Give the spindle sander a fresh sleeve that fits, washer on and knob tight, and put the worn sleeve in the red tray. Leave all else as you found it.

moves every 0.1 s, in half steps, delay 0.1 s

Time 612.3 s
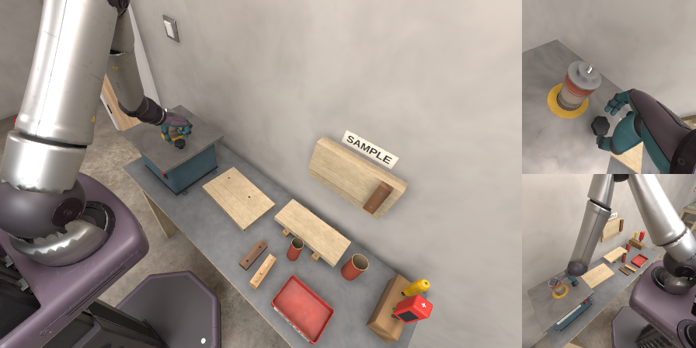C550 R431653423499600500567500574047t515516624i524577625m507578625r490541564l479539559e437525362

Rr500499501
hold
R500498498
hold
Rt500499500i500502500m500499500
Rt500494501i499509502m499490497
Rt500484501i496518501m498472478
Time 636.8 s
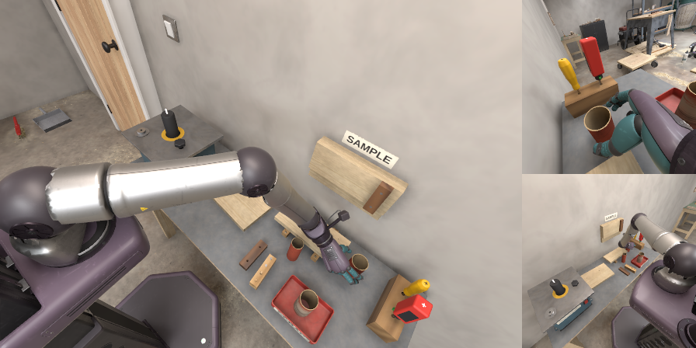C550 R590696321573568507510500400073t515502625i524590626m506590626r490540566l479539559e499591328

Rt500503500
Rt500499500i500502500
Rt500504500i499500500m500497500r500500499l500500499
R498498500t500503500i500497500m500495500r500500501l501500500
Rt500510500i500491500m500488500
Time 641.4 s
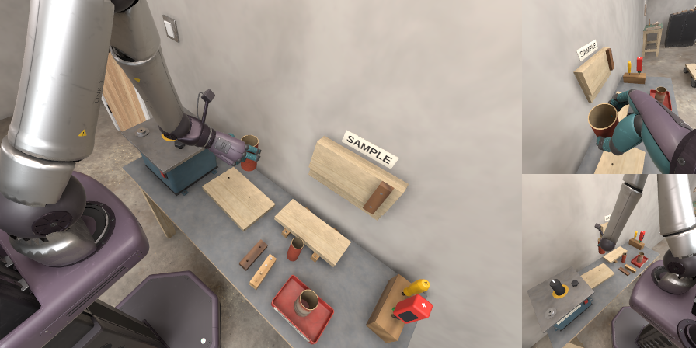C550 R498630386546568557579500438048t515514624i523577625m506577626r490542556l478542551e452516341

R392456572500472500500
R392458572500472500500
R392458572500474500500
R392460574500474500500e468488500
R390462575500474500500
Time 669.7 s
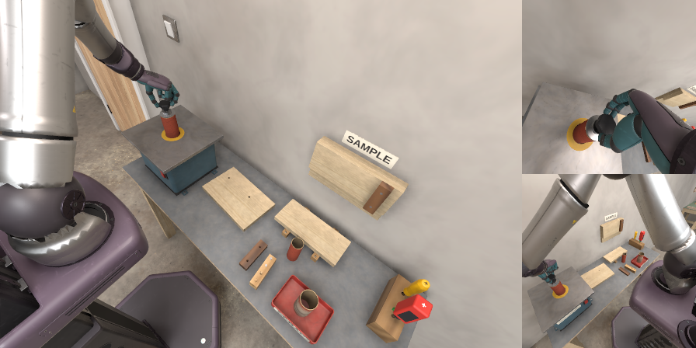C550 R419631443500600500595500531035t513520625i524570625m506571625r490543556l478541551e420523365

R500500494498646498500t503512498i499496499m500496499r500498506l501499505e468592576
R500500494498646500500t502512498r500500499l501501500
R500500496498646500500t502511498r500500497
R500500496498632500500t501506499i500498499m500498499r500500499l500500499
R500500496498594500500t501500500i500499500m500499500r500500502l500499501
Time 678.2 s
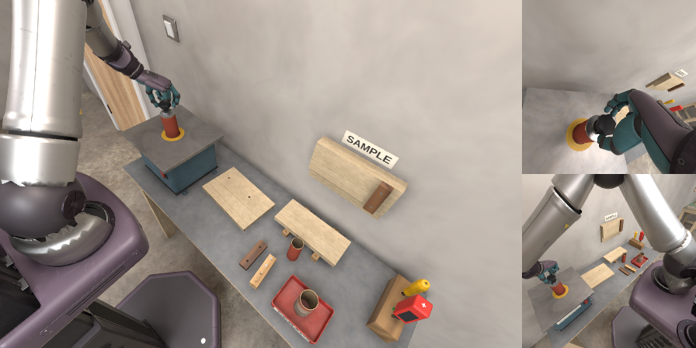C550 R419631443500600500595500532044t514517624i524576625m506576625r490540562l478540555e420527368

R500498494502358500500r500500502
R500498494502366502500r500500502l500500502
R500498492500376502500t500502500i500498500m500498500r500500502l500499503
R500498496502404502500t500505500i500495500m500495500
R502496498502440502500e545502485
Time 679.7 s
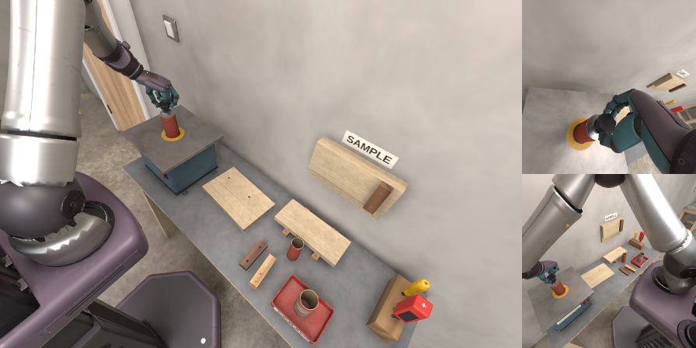C550 R419632442500600500599500512033t514522624i524570625m506570625r490540561l479540555e420527368

R502498496498646500500t502511498i499496499m500495499r500501497l500501498
R502498496498646500500t503510499i499497500m500496499l500501498
R500498496500634500500t502506499i500498499m500497499r500500499l500500499
R502498496498598500500t500501500i500499500m500499500r500499501l500499501
R502498496498544500500t500498500i500501500m500501500
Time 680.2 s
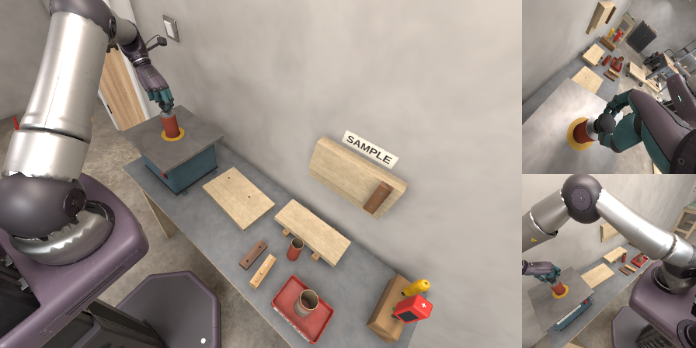C550 R419632442500600500563500423034t514522624i524571625m506571625r490541558l478540552e417545382

R502498496500470500500t500496500i500503500m500503500e490484493
R500498496500410500500t501496500i500504500m500504500
R500496496500374500500t500497500
R500496496500360500500t500499500i500502500r500500503l501500502
R500496498500356500500t501500500l501500504e510408433
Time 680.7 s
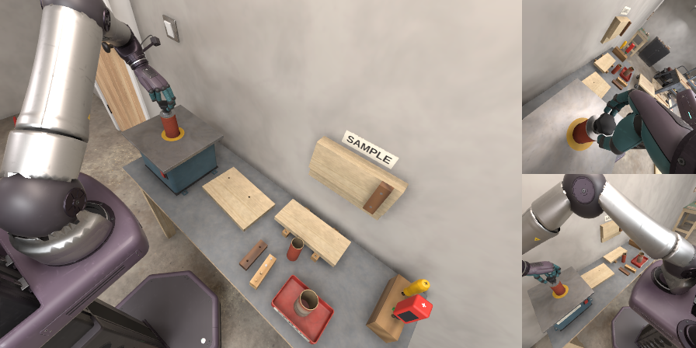C550 R419632442500600500587499451043t514517624i524575625m506575626r490540559l478539554e417542380

R500498496500356500500i500501500m500501500r500499503
R498498496500356500500r500500502l500500504
R500498496500356500500r500500502l500500502
R500498496500354500500r500500502l500500502
R500498494500358500500r500500502e558452434
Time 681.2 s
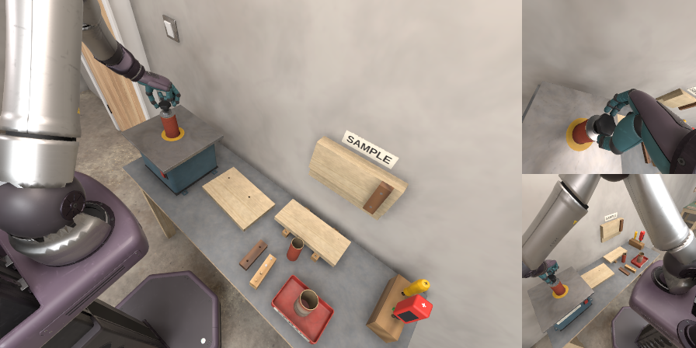C550 R419632443501600500586500551044t515517624i524576625m506576626r490539564l479539559e422524365

R498498494502366502500
R500498494500376502500t500502500i500498500m500497499r500501502
R502496496502404502500t500505500i500495500m500494499
R504496498502438502500
R502496500504470502500t500504500i500496500
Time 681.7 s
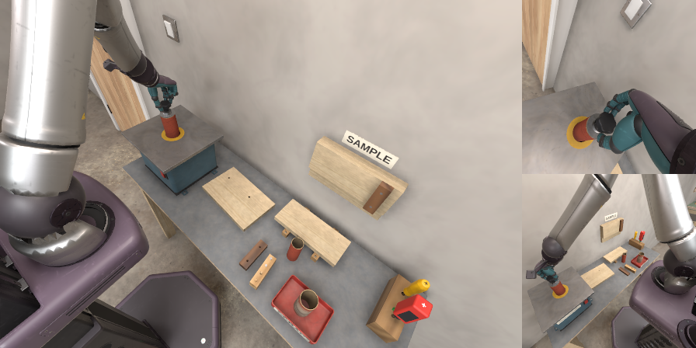C550 R419632442501600500515500599038t515520624i524573625m506573625r490540566l479539560e436518355

R500496498502488502500t500503500i499498500m500499500r500500499
Rt501513497i499494498m500495498r500500497l500500498
Rt502522494i499490497m500491497
Rt502519495r500500497l501500497
Ri499490498m500491497r500500497
R500498498500512500500t501516497m500491498l501501498
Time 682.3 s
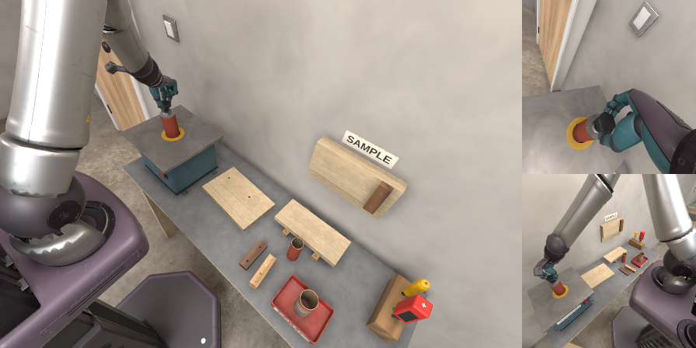C550 R419632442500600500507500600033t515523624i524571625m506571625r490540563l479539557e440518353

R500498498500544500500t501515497i499491499m500492498r500500497l500500498
R500498498500580500500t501514497i499492499m500493498l500500498
R500498498500610500500t501513497i499493499m500494498r500500497l500500498
R500498498500628498500t502511498i499495499m500495499l500501498
R502498498500640498500t502509498i499496499m500496499r499501498l500501498e427538560
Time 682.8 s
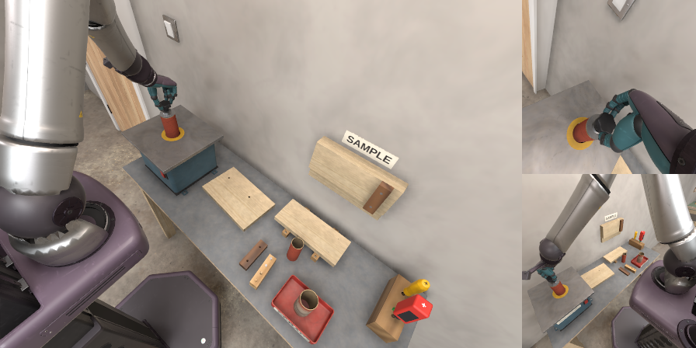C550 R419632442500600500542500591033t514522624i524571625m506571625r491540559l479540554e431518356

R502498498500644498500t503509498i499497499m500497499r499501498l500501498
R500498496500646498500t503509499
R500498496500646498500r500501499l500501499
R500498496498646498500t504513498i499497500m500497499r500502499
R500498496498646500500
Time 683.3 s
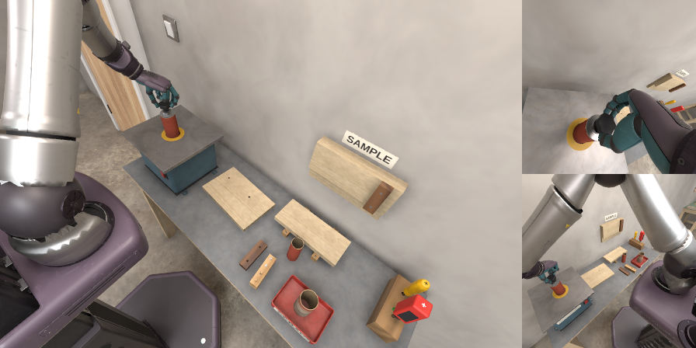C550 R419632442500600500599500512034t514521624i524570625m506570625r490541557l478541552e419528369

R500500496498646500500t504511498e486600569
R502500496498644500500t503509498i500496499
R502498496498616500500t501504500i500498500m500498500
R502498496498576500500t500499500i499500500m500501500
R502498496500506500500t500497500i500502500m500502500
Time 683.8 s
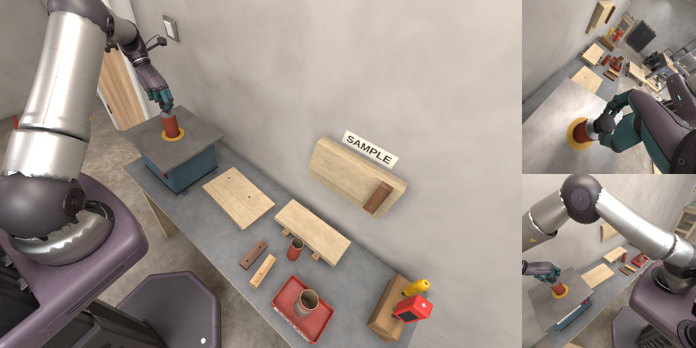C550 R418632442500600500569500428034t514522624i524571626m506571625r490543556l478542551e417547383

R502500496500438500500t500495500i500504500m500504500
R500498496500388500500i500504500m500504500e484428459
R500498496500364500500t500498500i500504500r500499502l500499501
R500496496500356500500t501500500i500502500r500499504l501498503
R500498498500354500500l501497504
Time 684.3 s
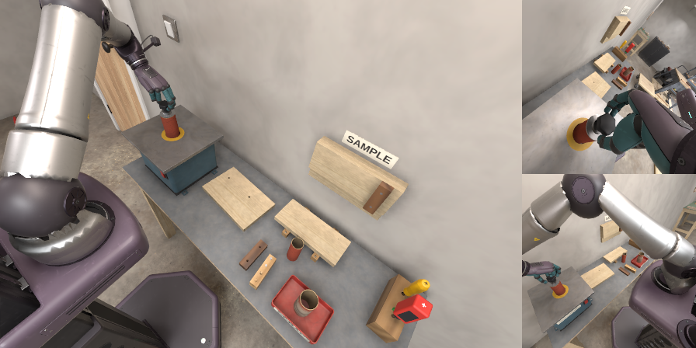C550 R419632442500600500587499451044t513517624i523576626m506576625r490542556l478542551e416539378

R500498496500354500500t501500500r500499506l501499505e526416428
R500498496500356500500
R498498494500356500500r500499505l500500503
R498498494500356500500r500500502
R498498494500362500500r500500502l500500502
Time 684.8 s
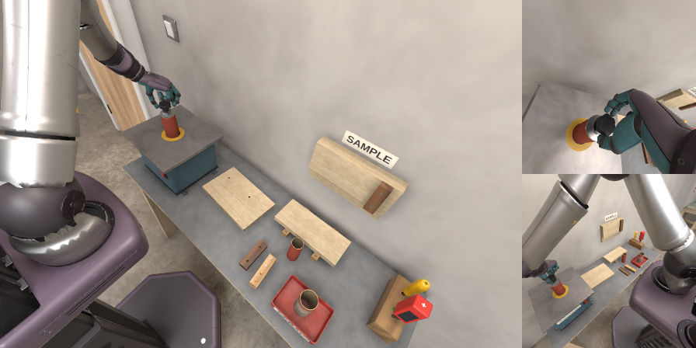C550 R419632443501600500586500551044t514517624i524577626m506576625r490540564l479539558e422522364

R500498494500370502500
R500498496502388502500t500505500i500494500m500495500
R502496496502420502500
R502496498502464502500t500505500m500495500e523500491
R502498498502524502500t501503499i500497499m500499499
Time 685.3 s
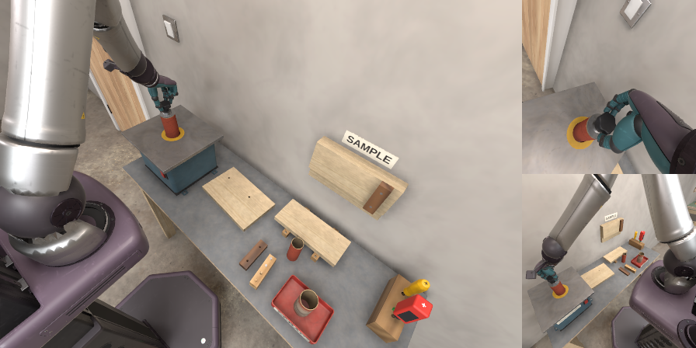C550 R419632442501600500516500599037t515520624i524573626m506573625r490540566l479539559e436518354

R500498498502572500500t501510498i499494499m500496499r500500498l500500498
R500496500502608500500t502517496i499491498m500493498r500500497l501500497
R502496500502630500500t502517496i499491498m500492498
R504496500502642500500t503515497r500500497l501501497
R502496498500646498500t503516497i499492498r500500497
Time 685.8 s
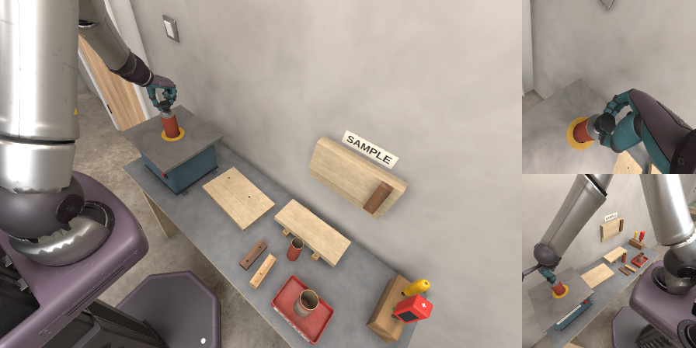C550 R418632442500600500549500587033t514523624i524571625m506571625r490540564l479539557e426518358

R502496498500646498500t503515497l500500498
R502496496498646498500t503513498i499494499m499495499r500500497l500500498
R502498496500648500500t503512498i499495499m500496499l500500498
R502498496500648500500t503510498i499496499r500501497l500501498e474596574
R502498496500648500500t503509498i500497499m500497499l500501498
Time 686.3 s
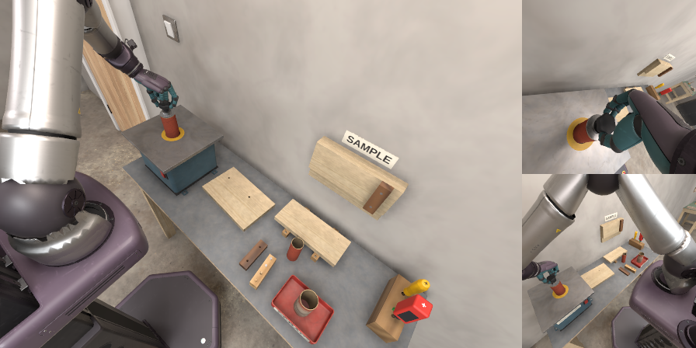C550 R419632442500600500600500492034t513522624i524570625m506571625r490540559l479540553e417531373

R500498496498646500500t503508499
R500496496498616500500t501503500i500498500m500499500l500499500
R502496496498576500500t500499500i499500500m501500500r500499501l500499501
R502496496498506500500t500497500i499502500m500502500e512514507
R502498496500438500500t500495500i500504500m500504500
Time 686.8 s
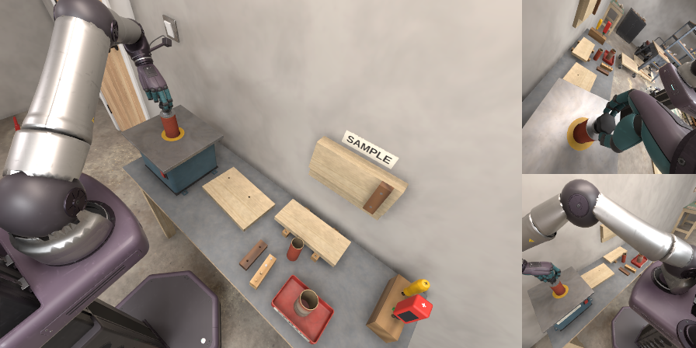C550 R419632442500600500555500417035t513521624i524571625m507572626r490541558l478540552e417548383

R500498496500388502500i500504500
R498498496500364500500t501498500i500503500m500503500r500500502l501500502
R500496496500358500500i500502500r500499503l501498503
R500498498500356500500r499501504l500499505
R500498498500356500500t501500500r500500504e528418428
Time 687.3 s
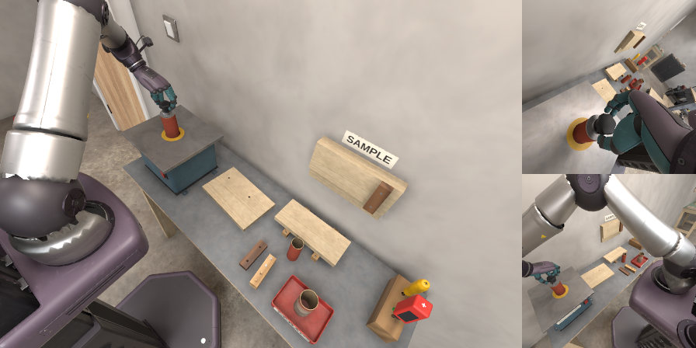C550 R419632442500600500595500470044t514517624i523576625m507576625r491540560l479539554e419536376

R500498496500354500500r500501503
R498496494500354500500r500500502l501500502
R498496494500356500500r500500502
R500498494502362500500
R500500494502370502500
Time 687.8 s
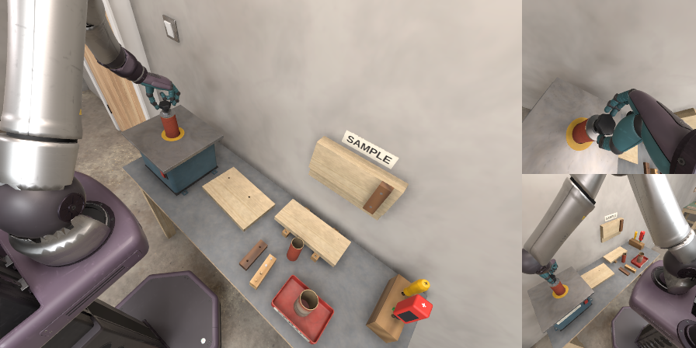C550 R419632443501600499580500560044t515517624i524576625m507576625r490540565l479539559e427521361

R500498494502388502500t500505500i500495500m500495500
R502496498502422502500
R502496500502456502500t500505500i500495500m500495500
R502498500502480502500t500501500i500499500m500499500
Rt501509498i500496499m500496498r500500499l500500499
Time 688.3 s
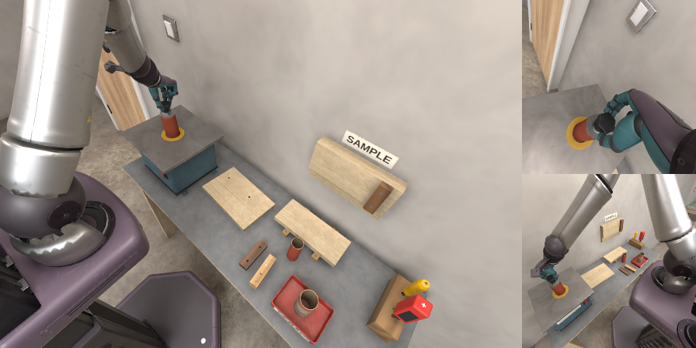C550 R419632442501600500510500600037t515521624i524573626m506572626r490540566l479539559e440519354

Rt501518496i499492498m500492497r500500497l500500497
Rt502520495i499491498m499491497
Ri499490498m499490497r500500497
R502496498500504500500t501517496i499491498r500500497l501501497
R502498498500532500500m500492498
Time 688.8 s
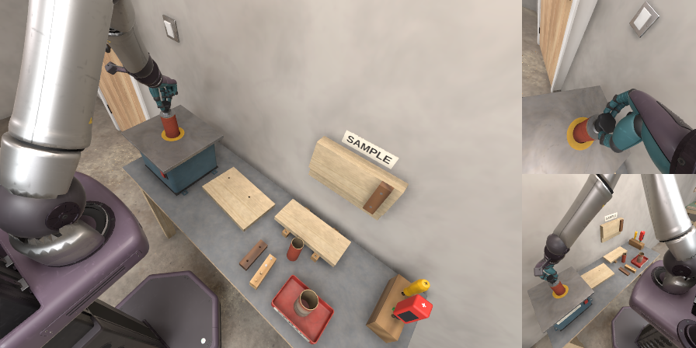C550 R418632442500600501506499600033t515523624i524571625m506571625r490540563l479539556e441519354

R502498498500570500500t501515497i499493499r500500497
R502498498500604498500t501514497m500493498r500500497l500500498
R502498498500626498500t501513497i499494499m500494498l500500498
R502498498500638498500t501512498i499495499m500495499r499501498e423532559
R502498498500644498500t500511498i499496499m500496499l500501499
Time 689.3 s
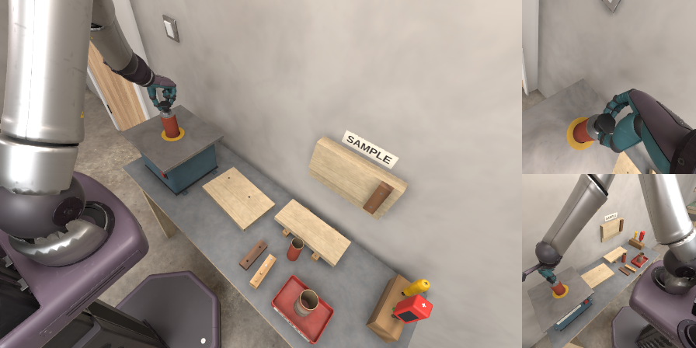C550 R419632442500600500553500585033t515522624i524570625m506570625r491540558l479540553e431519358

R502498496500646498500t500510498
R500498496500646498500t501510498i500498499m500497499r500501499l500501499
R500498494500646500500m500498499l500501499
R500498494498646500500i500498500r500501499
R500498496498646500500t503512498i499497500m500496499r500501499
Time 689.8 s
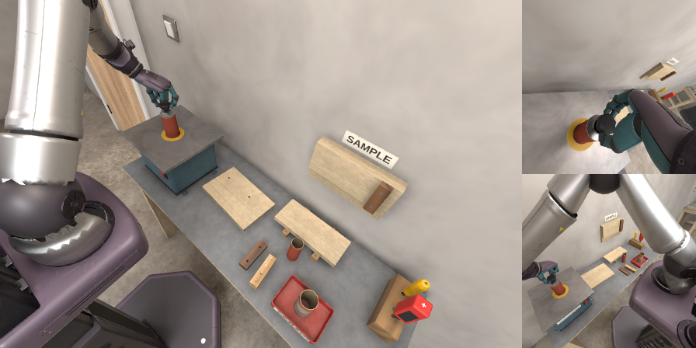C550 R419632443500600500600500497034t513521624i524570625m506571625r490541557l478541551e419531372

R500498496498644500500t503513498i499496500m500495499r500502499
R500498496498626500500t502507499i500497499m500497499r500501500e503588548
R502498496498588500500t499500500i500499500m500499500r500499500
R502498496500528502500t499497500i500502500m500502500
R502500496500456502500t500495500i500504500m500504500r500499500
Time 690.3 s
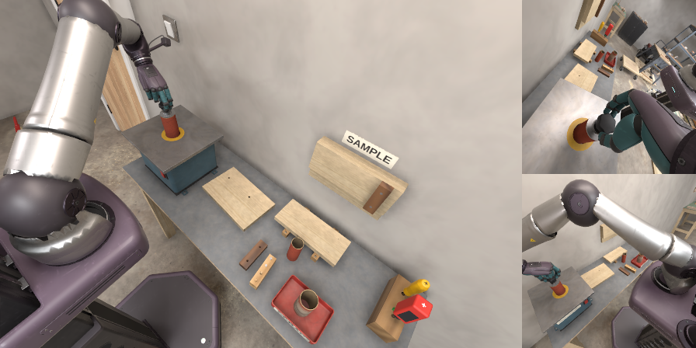C550 R419632442501600499557499418035t514521624i524571625m506572625r490542556l478541551e418549384

R500498496500400502500
R498498496500368500500m500503500r500500501l500500501e489416451
R498498496500358500500t501499500i500502500r500498503l500499504
R500498496500356500500t501500500r500499506l500499503
R500498496500356500500r500499504l501498505
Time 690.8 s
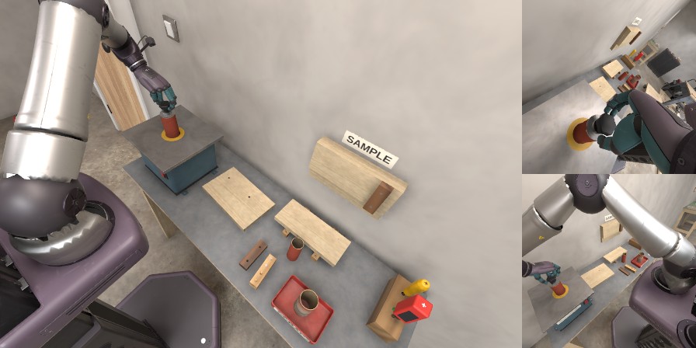C550 R419632442500600500589500454043t514517624i524575625m506576625r490541557l478541551e418537377

R500496496500354500500l500500503
R498498496500354500500r500501504l500500503e544430427
R498498496500354500500l500500502
R498498494502360500500
R500498494502370502500r500500502
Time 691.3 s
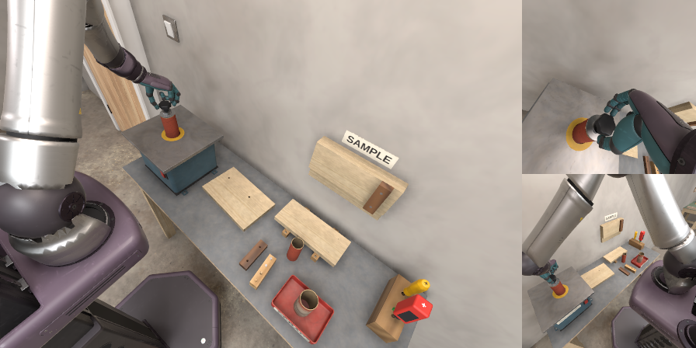C550 R419632443501600499578500563044t514517624i524576625m506576625r490541564l478540558e426522362

R500498494500380502500t501505500i500495500m500495500r500499501l501499502
R502498496502410502500
R502496498502448502500t501505500i500495500m500495500
R502498498502508502500t500501500i500499500m500499500
R500498498500562502500t500509498i499495499m500496498r500500498l500501498
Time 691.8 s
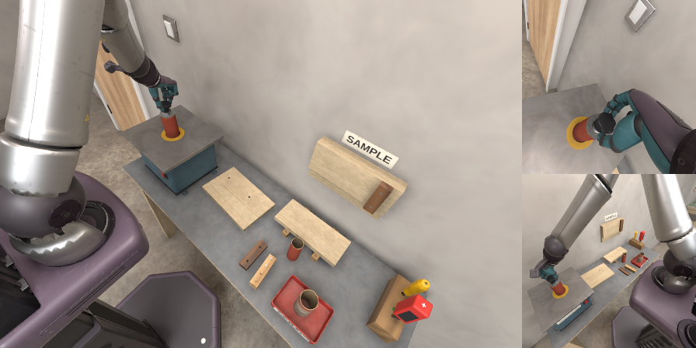C550 R419632442501600500511500599036t515521624i524573626m506572626r490540566l479539560e439518354

R500498500500604500500t501518496i499491498m500492497r500500497l500500497
R502498500502628500500t502519496i499490498m500490497l501500497
R502496498502640498500i499490498m500490497r500500497l501500497e425534558
R502496498502646498500i499491498r500500497
R502496498500648498500t503516497i499493499m500493498l500500498
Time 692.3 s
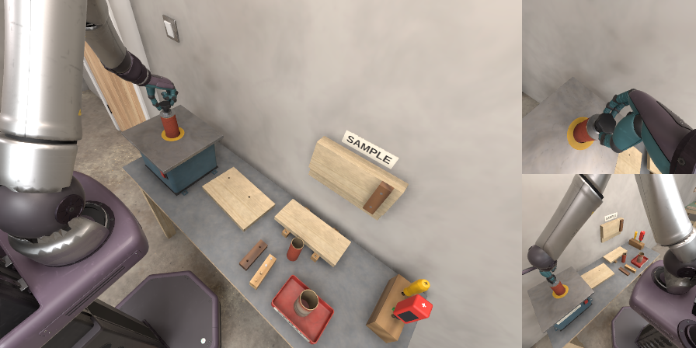C550 R419632442500600500570500572033t514522624i524570625m506570625r491540563l479539557e427520360

R502498496500648498500t503513497i499495499m500494498r500500497l500500498
R502498496498646498500t504511498i499497499m500496499l500500498
R502498496498646500500t504509498r500500497l500501498e468594574
R500498496498646500500t504508499i499498500m499497500r499501498l500501498
R500498496500646500500
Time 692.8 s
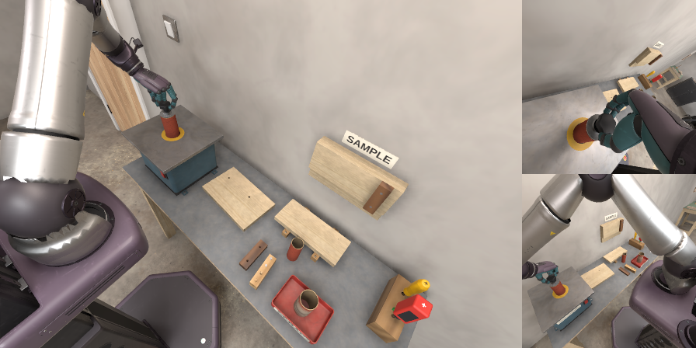C550 R419632442500600500597500475034t514522624i524570625m507571625r491540559l479540553e418535375

R500498496498624500500t501504500i500499500m500498500l501500500
R502498496498586500500t499500500i500499499m501499499r501499501l500499501
R502498496498522500500t499497500i500501499m501502499
R502498496500452500500t500496500i500504500m500504500
R500498498500396500500t501496500m500504500e484434465
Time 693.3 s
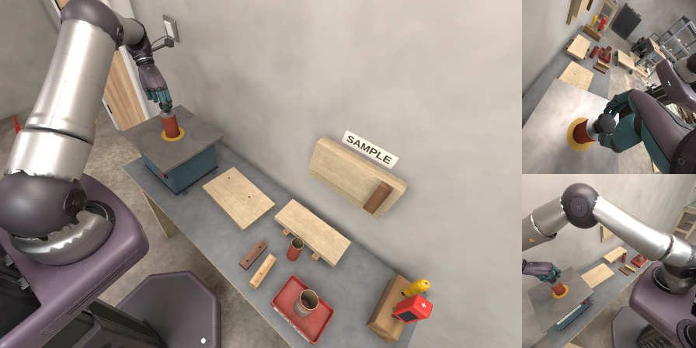C550 R419632442500600499554499416036t513520624i524571625m507572625r491540558l479539553e418549384

R500496496500368500500t500498500m500503500r500500501l500500501
R500496496500358500500t501499500r499500503l500500503
R502496496500356500500i500501500m500501500
R502498498500354500500l501499503e526414428
R500498496500354500500i500501500r500500502l501499503
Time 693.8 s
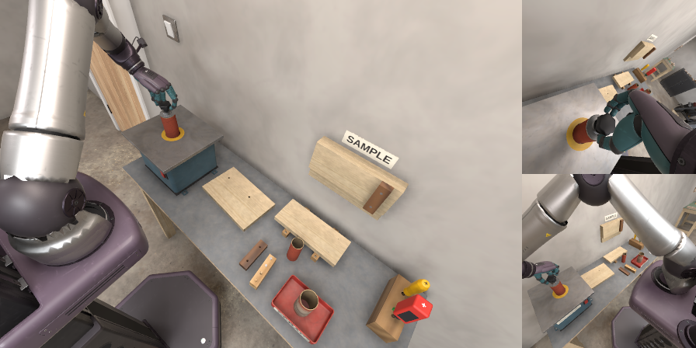C550 R419632442500600500599500486044t515517624i524575625m507576625r490539561l478539555e418533374

R498498496500354500500r500500502l500500502
R498498494500356500500r500500502l500500502
R500498494502360500500r500500502
R500498494502370502500l500500501
R500498494500382502500t500505500i500495500m500495500r500501502l500501501
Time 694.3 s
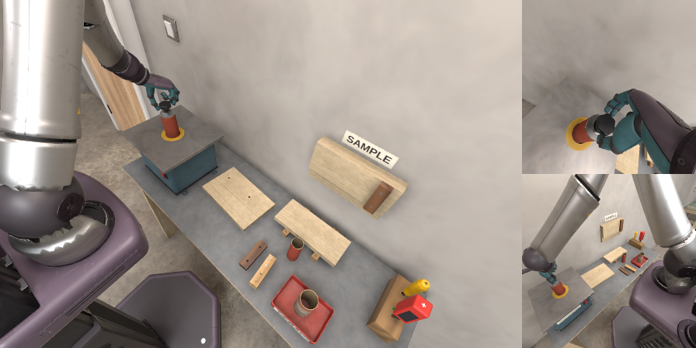C550 R419632443501600499562500579044t515517624i524576625m507576625r490539564l479538559e428519359

R500496496502414502500
R502496500502448502500t500505500i500495500m500495500
R502496500502476502500i500499500m500499500
Rt501509498i499496499m500496498r500500498l501500498
Rt501517496i499492498m500493497r500500497
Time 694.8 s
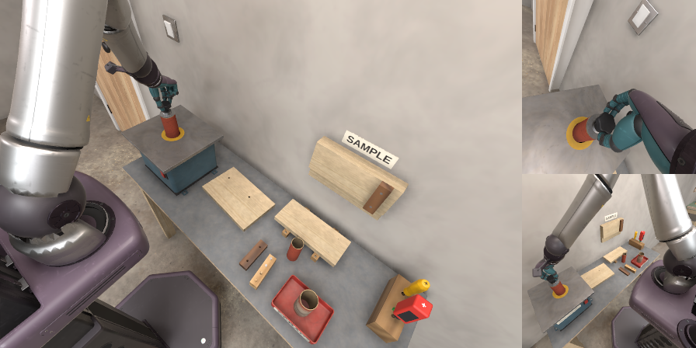C550 R419632442501600500508500600036t515521625i524572626m506572626r490540566l478539560e440519354

Rl501500497
Rt501517496i499491498m499492498r500500497
Rt501516496r500500497l501500498
Rt501515497i499492499r500500497l500500498
R500498498500506500500t501514497i499493499m500494498r500500497l500500498
R500498496500538500500t500513497i499494499m500495499l500500498
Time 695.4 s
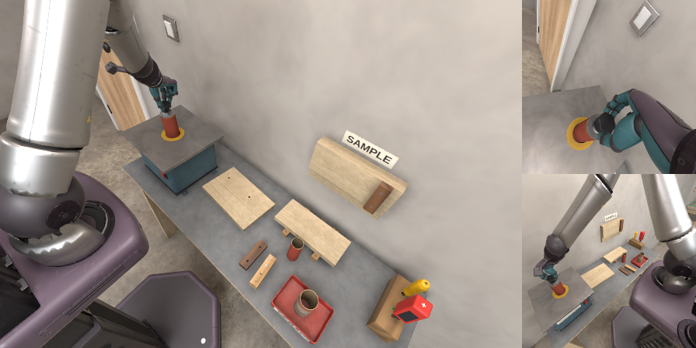C550 R419632442500600500507500600033t515523624i524571625m506571625r490540561l479539555e440519354

R500498496500574500500t500511498i500495499r500501497l500501498
R500498498500606500500t500509498i500496499m500496499l500501498e418502531
R502498498502626498500t501508498m500496499l500501498
R502498498500636498500i499497499m500497499r499501499
R502498496500642498500t502508499i499498500l500501499
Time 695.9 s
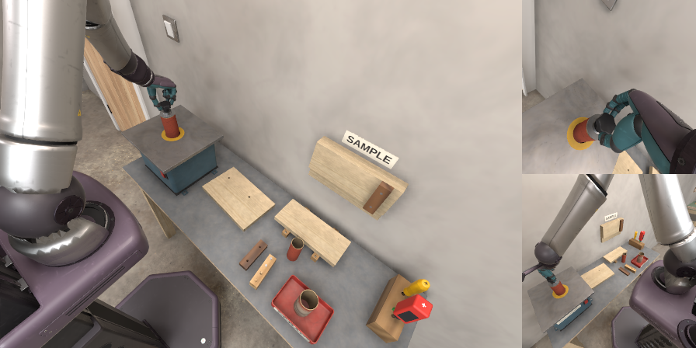C550 R419632442500600500555500583034t514521624i524570625m506571625r491541557l479540552e429519358

R502498496500644498500t502511498i499498500m500497499r499502499
R500498496500646498500t503514498i500497500m500496499
R500498496498646500500
R500498496498646500500t503512498e470594572
R502500496498646500500t503510498m500496499
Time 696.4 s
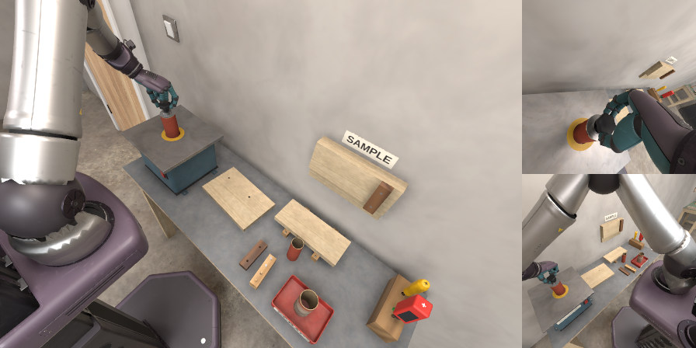C550 R419632442501600500600499495034t514522624i524570626m506571625r490543556l478541551e418531372

R502500496498646500500t503507499i499498499m500497499
R502498496498624500500t501504500i500499500m500499500
R502498496500584502500t499500500i500499500m500499500
R502498496500520502500t500498500i500502500m500502500
R500500496500450502500t500496500i500504500m500504500e487470485
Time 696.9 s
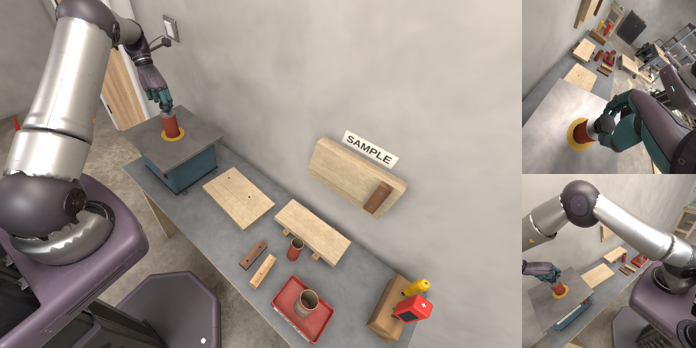C550 R419632442501600499556499417035t513521625i524571626m506572626r490543556l478541551e418549383

R500500498500396500500t501496500i500505500m500505500
R500498496500366500500
R502496496500356500500t501499500i500502500r500499502l500499501
R502496496500354500500r500498506l501498505
R500498496500354500500r500499504l500499504e524416430
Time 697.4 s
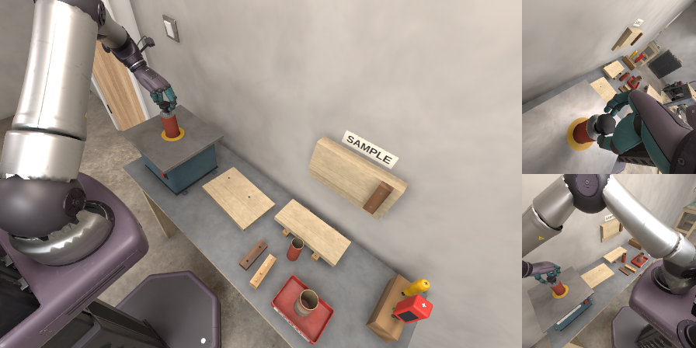C550 R419632442500600500594500466045t514517625i524576626m506577626r490542557l478541551e417537376

R498498496500356500500l500499503
R498498496500356500500r500500502l500500502
R498498496500356500500
R498498494502360500500r500500502l501500502
R500498494502368502500r500500502
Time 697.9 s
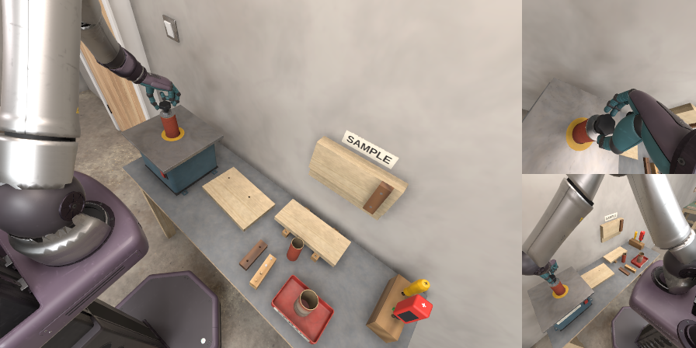C550 R419632443501600499577500564045t514517625i524576626m506577626r490541562l478540557e425521362

R500498494500382502500t501506500i500494500m500494500r500499503l501499503
R502498496502414502500
hold
R500498498502512502500t500502499i499498499m500499499e480496503
R498498498500564500500t500508498i499496498m500498498r500500498l500501498
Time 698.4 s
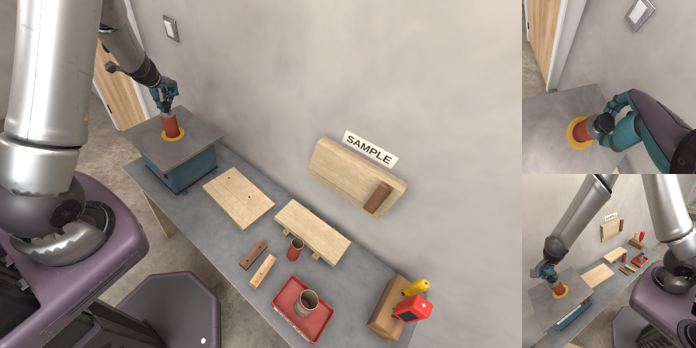C550 R419632442501600500512500599036t516521625i524573626m506572626r490540566l479539560e438518354

R498498500500602500500t500513497i499493498m500495498r500500497l501500497
R502496500502626500500t502515497i499492499m500493498l501500497
R504496500502638500500t503518496i499491499m500491498r500500497l501501497
R504496498502644498500t504518496m500492498r500500497l501500497
R502496498500646498500t504519496i499491498m500492498l500500498
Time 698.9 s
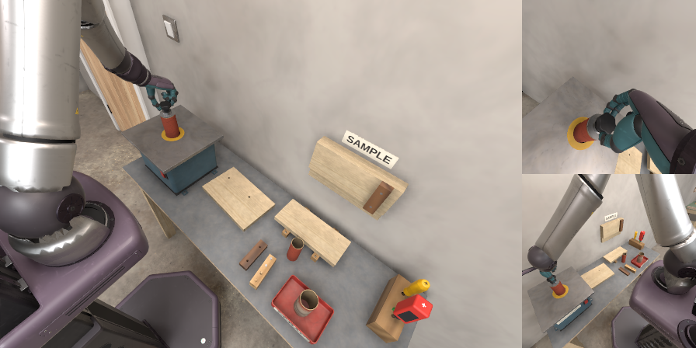C550 R418632442500600500562500578033t513522624i524571625m506571625r490540563l479539557e426520360

R502496496500648498500t504516496i499493498m500494498r500501497l500500498e448576575
R502496496498648500500t504514498i499495499m500495499l500500498
R502496496498648500500t504511498i499496499m500496499r500501497l500501498
R500498496498646500500t504510498i500497499m500497499l500501498
R502498496498646500500t503508499r500501498
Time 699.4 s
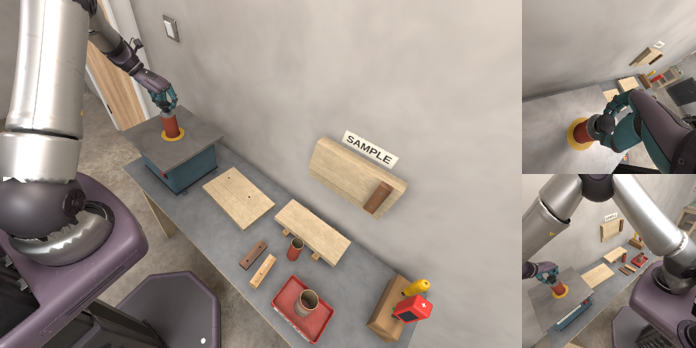C550 R419632442500600500597500475033t514522624i524570625m506571625r490541558l479539553e417535375

R502496496498624500500t501504500i500498500m500498500r500501500e505588550
R502496496498586500500t499500500i499499500m500499500r500500501l500499501
R502496496500526500500t500498500i499502500m500502500
R500498496500460500500t501496500i500504500m500504500
R500498496500412500500t501496500i500505500m500504500
